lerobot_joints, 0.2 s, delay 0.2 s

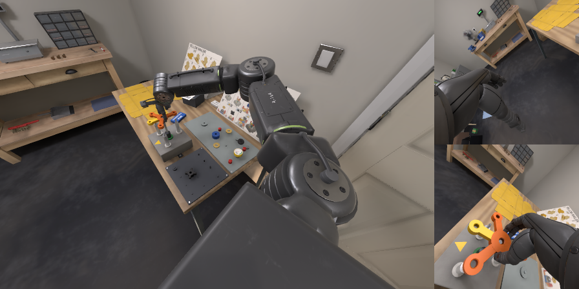R joints 99 49 -109 87 64 -57 67, 642 -291 184, 2 5 -100, 96 -29 0, 37, tips 13 12 105, 20 64 105, 5 60 105, -9 36 47, -18 35 43. L joints 136 54 -119 118 84 -68 64, 502 201 342, 0 0 -100, -100 0 0, 81, tips 13 10 103, 18 -89 104, 3 -90 105, -11 -90 102, -24 -88 86. Torso joints 734. Base. Head -48 49. Camera 107 -59 593, 44 -49 -75, -74 -67 0
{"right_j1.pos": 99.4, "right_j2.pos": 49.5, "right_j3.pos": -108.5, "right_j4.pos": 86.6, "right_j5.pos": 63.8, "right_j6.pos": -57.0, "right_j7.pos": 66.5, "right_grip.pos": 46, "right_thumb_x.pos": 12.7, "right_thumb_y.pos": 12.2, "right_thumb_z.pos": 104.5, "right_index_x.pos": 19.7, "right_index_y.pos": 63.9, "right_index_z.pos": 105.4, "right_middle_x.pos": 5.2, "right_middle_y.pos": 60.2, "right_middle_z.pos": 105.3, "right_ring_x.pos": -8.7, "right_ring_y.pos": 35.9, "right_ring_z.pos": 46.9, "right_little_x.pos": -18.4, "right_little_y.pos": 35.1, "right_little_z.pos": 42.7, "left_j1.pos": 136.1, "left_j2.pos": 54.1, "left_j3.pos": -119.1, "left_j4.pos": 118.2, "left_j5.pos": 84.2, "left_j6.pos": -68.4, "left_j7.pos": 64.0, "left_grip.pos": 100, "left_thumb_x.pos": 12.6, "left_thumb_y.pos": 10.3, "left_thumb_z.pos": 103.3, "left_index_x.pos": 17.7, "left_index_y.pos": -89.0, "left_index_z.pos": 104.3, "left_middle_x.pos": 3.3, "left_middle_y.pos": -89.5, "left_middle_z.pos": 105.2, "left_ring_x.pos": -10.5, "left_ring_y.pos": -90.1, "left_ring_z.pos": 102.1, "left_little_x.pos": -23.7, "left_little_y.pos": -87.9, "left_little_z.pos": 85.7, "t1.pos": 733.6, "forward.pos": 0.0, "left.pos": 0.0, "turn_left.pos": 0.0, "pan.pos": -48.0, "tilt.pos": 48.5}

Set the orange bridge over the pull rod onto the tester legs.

{"right_j1.pos": 95.6, "right_j2.pos": 49.0, "right_j3.pos": -109.0, "right_j4.pos": 85.8, "right_j5.pos": 60.3, "right_j6.pos": -54.1, "right_j7.pos": 69.0, "right_grip.pos": 28, "right_thumb_x.pos": 14.2, "right_thumb_y.pos": 35.1, "right_thumb_z.pos": 99.4, "right_index_x.pos": 18.8, "right_index_y.pos": 51.4, "right_index_z.pos": 103.2, "right_middle_x.pos": 5.1, "right_middle_y.pos": 50.3, "right_middle_z.pos": 102.3, "right_ring_x.pos": -9.0, "right_ring_y.pos": 35.5, "right_ring_z.pos": 46.7, "right_little_x.pos": -18.0, "right_little_y.pos": 35.1, "right_little_z.pos": 42.6, "left_j1.pos": 136.1, "left_j2.pos": 54.1, "left_j3.pos": -119.1, "left_j4.pos": 118.3, "left_j5.pos": 84.2, "left_j6.pos": -68.4, "left_j7.pos": 64.0, "left_grip.pos": 100, "left_thumb_x.pos": 12.6, "left_thumb_y.pos": 10.3, "left_thumb_z.pos": 103.3, "left_index_x.pos": 17.7, "left_index_y.pos": -89.0, "left_index_z.pos": 104.3, "left_middle_x.pos": 3.3, "left_middle_y.pos": -89.5, "left_middle_z.pos": 105.2, "left_ring_x.pos": -10.5, "left_ring_y.pos": -90.1, "left_ring_z.pos": 102.1, "left_little_x.pos": -23.7, "left_little_y.pos": -87.9, "left_little_z.pos": 85.7, "t1.pos": 733.7, "forward.pos": -0.1, "left.pos": 0.0, "turn_left.pos": 0.0, "pan.pos": -48.0, "tilt.pos": 48.5}
